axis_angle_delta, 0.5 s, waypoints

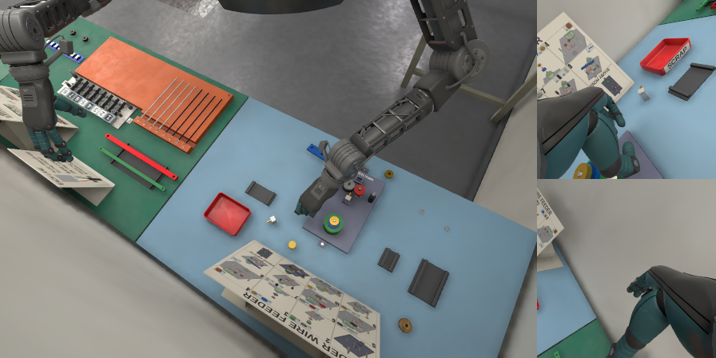R 405 -466 411, 0 0 -100, 100 0 0, 96, tips 15 -12 123, 21 106 124, 4 106 125, -13 107 122. L 445 84 68, 3 -1 -100, -70 71 -2, 15, tips 17 -26 106, 18 -68 107, 6 -43 74, -10 -40 66. Base. Camera 751 64 974, -40 -12 -91, -6 99 -10

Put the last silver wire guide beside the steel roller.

right position: 0.0 0.0 0.0
left position: 1.8 -5.8 -0.2; rotation: 0.00 0.02 1.00 34.3; gripper: 1.6; index: 0.0 0.0 0.0; middle: 0.0 0.0 0.0; ring: 0.0 0.0 0.0
base: 0.0 0.0 0.0
